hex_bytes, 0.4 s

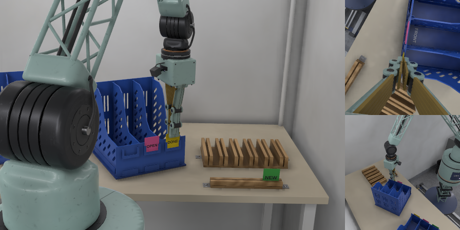R 16 558 1461, -1 100 0, -46 0 89, 0. Base. Camera 693, 1 33 94, 100 -3 0

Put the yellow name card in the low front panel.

7FC800815800800800FFE800800800
